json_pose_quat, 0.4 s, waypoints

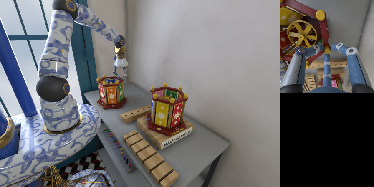R 489 229 198, 9 10 -99, 85 -53 2, 25, tips 0 -20 146, 18 10 146, -18 10 146. Base. Camera 53 -596 542, 52 72 -46, 81 -58 2
{"arm": {"position": [0.489, 0.229, 0.198], "rotation": [0.021, -0.871, -0.487, -0.063], "gripper": 0.025, "thumb": [0.000, -0.020, 0.146], "index": [0.018, 0.010, 0.146], "middle": [-0.018, 0.010, 0.146]}, "base": [0.000, 0.000, 0.000]}

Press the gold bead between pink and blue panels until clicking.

{"arm": {"position": [0.488, 0.242, 0.228], "rotation": [0.015, -0.872, -0.488, -0.049], "gripper": 0.019, "thumb": [0.000, -0.017, 0.146], "index": [0.014, 0.008, 0.146], "middle": [-0.014, 0.008, 0.146]}}
